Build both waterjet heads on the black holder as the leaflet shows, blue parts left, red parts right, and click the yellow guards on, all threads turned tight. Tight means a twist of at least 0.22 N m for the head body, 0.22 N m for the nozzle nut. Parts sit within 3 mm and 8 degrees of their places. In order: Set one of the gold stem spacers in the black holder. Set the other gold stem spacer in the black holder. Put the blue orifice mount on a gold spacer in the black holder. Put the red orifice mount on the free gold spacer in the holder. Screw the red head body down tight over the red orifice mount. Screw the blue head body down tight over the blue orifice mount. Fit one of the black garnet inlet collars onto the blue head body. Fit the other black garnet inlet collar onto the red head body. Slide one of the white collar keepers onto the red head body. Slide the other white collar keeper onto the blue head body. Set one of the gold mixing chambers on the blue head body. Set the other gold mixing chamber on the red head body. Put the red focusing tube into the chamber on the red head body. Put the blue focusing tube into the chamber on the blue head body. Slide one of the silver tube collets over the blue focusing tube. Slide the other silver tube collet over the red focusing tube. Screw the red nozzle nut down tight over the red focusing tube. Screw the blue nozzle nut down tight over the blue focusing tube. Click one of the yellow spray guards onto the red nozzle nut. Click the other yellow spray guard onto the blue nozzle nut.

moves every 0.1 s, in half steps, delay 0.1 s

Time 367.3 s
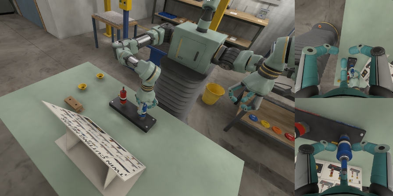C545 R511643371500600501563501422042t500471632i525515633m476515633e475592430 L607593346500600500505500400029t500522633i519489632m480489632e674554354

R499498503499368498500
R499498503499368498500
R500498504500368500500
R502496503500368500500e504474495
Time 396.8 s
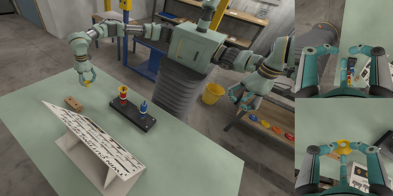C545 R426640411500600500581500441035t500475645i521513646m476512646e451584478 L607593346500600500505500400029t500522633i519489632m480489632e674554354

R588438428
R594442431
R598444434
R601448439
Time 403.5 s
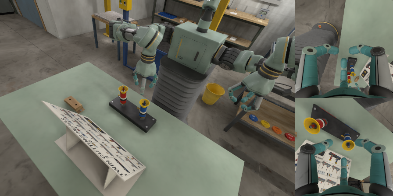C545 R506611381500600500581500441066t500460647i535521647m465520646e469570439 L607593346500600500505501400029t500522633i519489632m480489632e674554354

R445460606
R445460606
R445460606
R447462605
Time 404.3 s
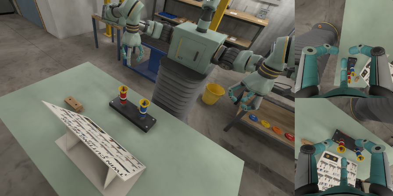C545 R487598417500600500581500441066t500460647i535521647m465520646e454563474 L607593346500600500505500400029t500522633i519489632m480489632e674554354

hold
hold
hold
hold
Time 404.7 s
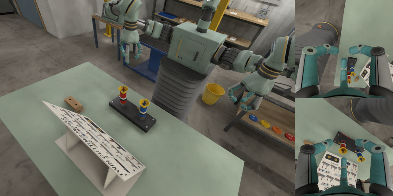C545 R486597420500600500581500441066t500460647i535521647m465520646e454563477 L607593346500600500505500400029t500522633i519489632m480489632e674554354

hold
hold
hold
hold
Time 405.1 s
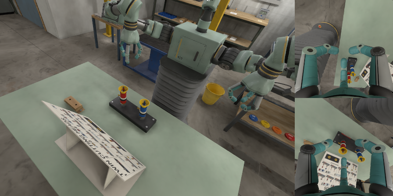C545 R486597420500600500581500441066t500460647i535521647m465520646e454563477 L607593346500600500505500400029t500522633i519489632m480489632e674554354

hold
hold
hold
hold
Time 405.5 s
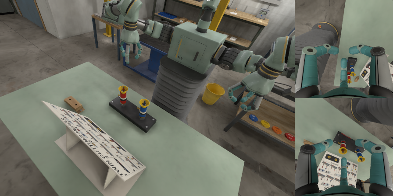C545 R486597420500600500581500441066t500460647i535521647m465520646e454563477 L607593346500600500505500400029t500522633i519489632m480489632e674554354

done
